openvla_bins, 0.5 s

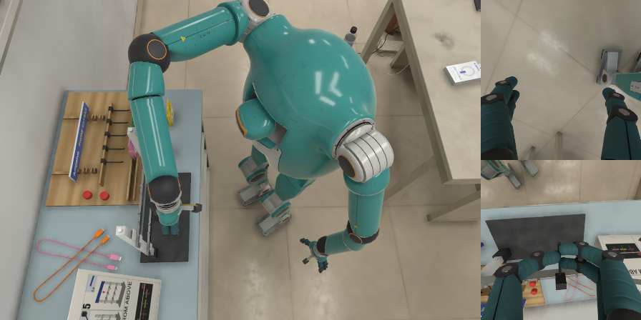R -192 173 978, -9 47 88, 3 88 -47, 0, tips 0 -9 129, 12 6 130, -12 5 131. L 319 421 1532, -3 40 92, -55 -77 32, 126, tips 0 75 145, 12 -74 147, -12 -74 147. Base. Camera 1916, 3 -40 -92

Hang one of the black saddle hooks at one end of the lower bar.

112 140 128 128 130 126 0 128 128 128 128 128 128 128 128 128 128 128 128 128 128 128 255 128 128 128 128 128 128 128 128 128 128 128 128
